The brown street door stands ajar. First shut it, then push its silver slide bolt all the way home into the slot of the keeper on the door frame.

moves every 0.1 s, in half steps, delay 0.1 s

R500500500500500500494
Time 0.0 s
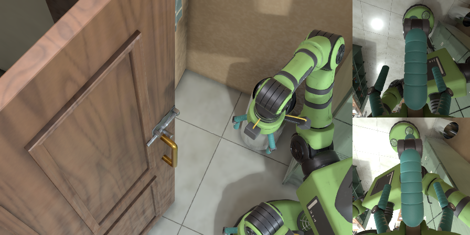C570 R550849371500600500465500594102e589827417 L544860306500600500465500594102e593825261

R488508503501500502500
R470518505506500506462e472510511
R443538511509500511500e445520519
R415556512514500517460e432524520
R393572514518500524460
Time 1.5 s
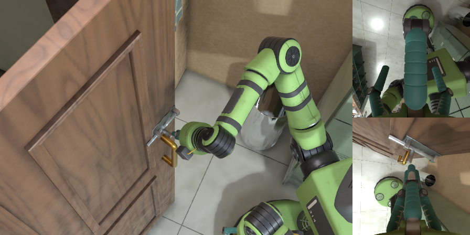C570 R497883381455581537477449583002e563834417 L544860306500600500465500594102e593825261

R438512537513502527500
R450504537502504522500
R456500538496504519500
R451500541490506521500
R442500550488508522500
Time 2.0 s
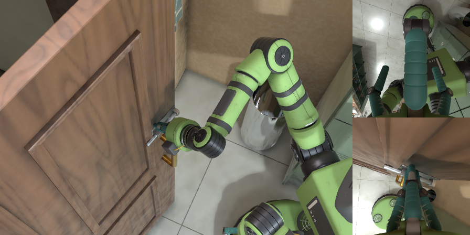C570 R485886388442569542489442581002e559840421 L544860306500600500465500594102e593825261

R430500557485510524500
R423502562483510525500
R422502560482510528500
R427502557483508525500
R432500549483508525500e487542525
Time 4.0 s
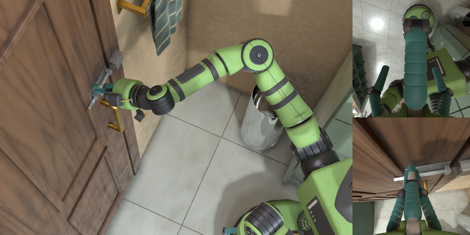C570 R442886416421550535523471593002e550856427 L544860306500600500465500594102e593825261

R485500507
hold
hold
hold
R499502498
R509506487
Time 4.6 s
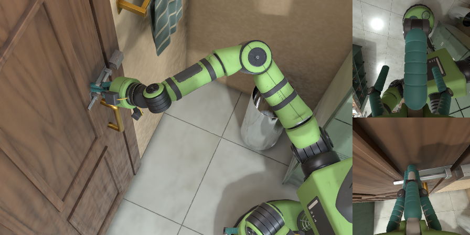C570 R441886417421550535523471593002e549856426 L544860306500600500465500594102e593825261

R520514473
R527530461
R526542455
R517552460e489510498
R507554470e485514495
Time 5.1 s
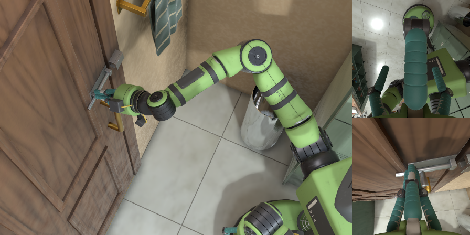C570 R444891411421550535523471593002e549856426 L544860306500600500465500594102e593825261

R503548491501500502500
R505538511
R511524528
R517510541
R523502550
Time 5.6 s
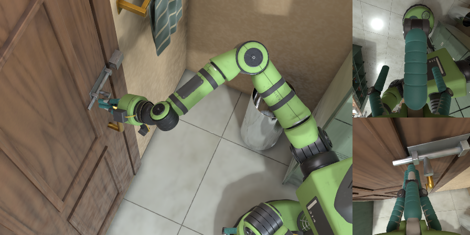C570 R446899411421549536523470593002e549860429 L543861306500600500465500594102e593825261

R525500558
R524500556
R522500552
R518500543
R514500534
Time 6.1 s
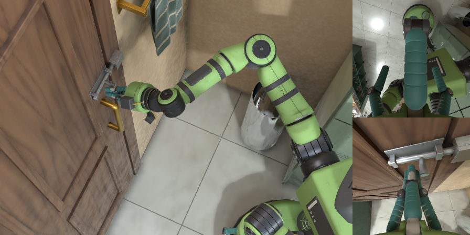C570 R450899421420549535523470593002e556869437 L544860306500600500465500594102e593826261

R509500521
hold
hold
hold
hold
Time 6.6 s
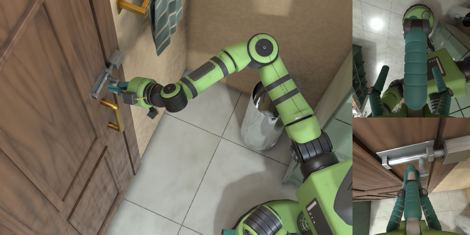C570 R451899422420549535522470593002e558871439 L543861305500600500465500594102e593825261

hold
R523498499
R544492483500502500540e509522511
R573482465500502500540e516538518
R593470449500502500540e516544518
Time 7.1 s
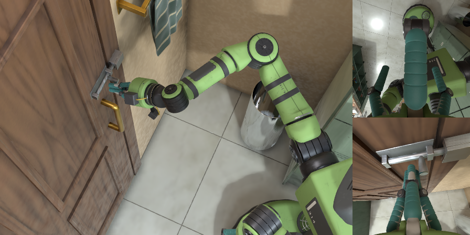C570 R453899422421549535523470593004e558873440 L543861306500600500465500594102e593825261

R601460439500500500540e513550516
R600458440500500500540
R585460450501500497540
R568468466499500498522
R545478481
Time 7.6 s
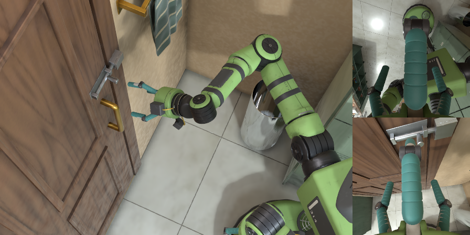C570 R473891410420549535523470593100e561883443 L544860306500600500465500594102e593825261

hold
hold
R503500498
hold
hold
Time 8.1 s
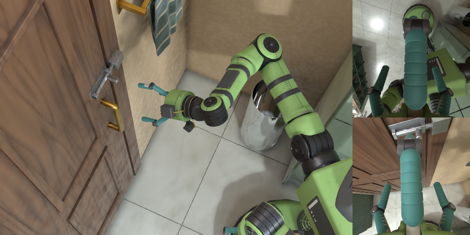C570 R478889409421550535523471593102e561883443 L544860306500600500465500594102e593825261

hold
R501500502
hold
hold
hold
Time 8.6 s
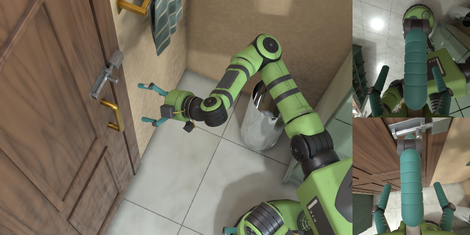C570 R478889409421550535523471593102e561883443 L544860306500600500465500594102e593825261

hold
hold
hold
hold
hold
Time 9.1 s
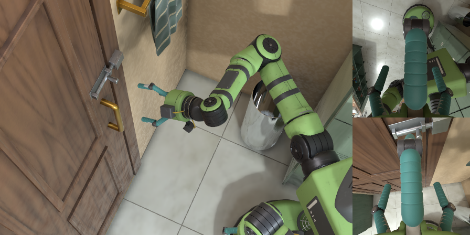C570 R478889409421550535523471593102e561883443 L544860306500600500465500594102e593825261

hold
hold
hold
hold
hold
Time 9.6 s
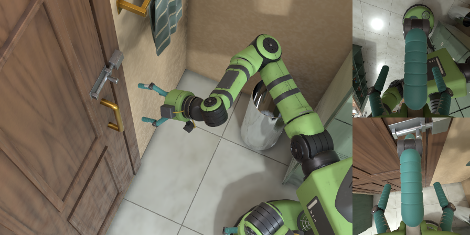C570 R478889409421550535523471593102e561883443 L544860306500600500465500594102e593825261

done
